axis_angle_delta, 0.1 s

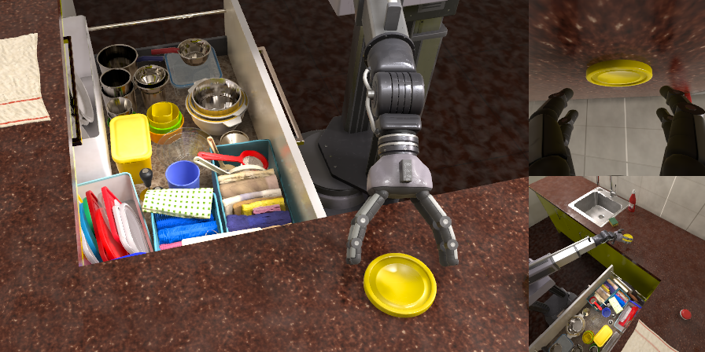R 297 911 952, 22 82 -52, -97 26 0, 123, tips 18 -70 146, 18 70 147, -18 70 147, -18 -70 147. Camera 634 1370 1726, -18 -64 -75, -97 25 1

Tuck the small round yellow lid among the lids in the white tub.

position: 0.0 0.0 -0.4; gripper: 12.4; thumb: 0.0 0.0 0.0; index: 0.0 0.0 0.0; middle: 0.0 0.0 0.0; ring: 0.0 0.0 0.0
